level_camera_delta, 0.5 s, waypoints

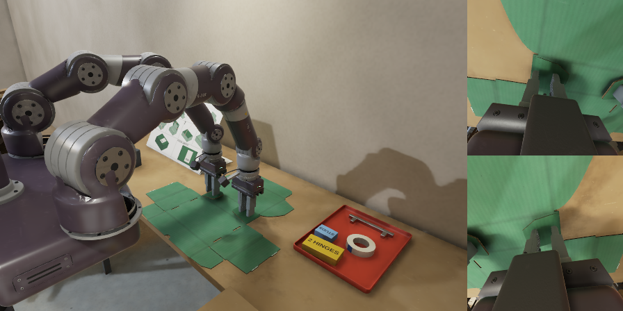R 54 569 828, 1 100 0, 69 0 -72, 24. L -64 569 949, 0 100 0, 69 0 -72, 24. Base. Camera 1396, 1 41 91, 100 -2 0

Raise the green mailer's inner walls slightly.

R539435429500500500500 L430437540500500500501 B500500500
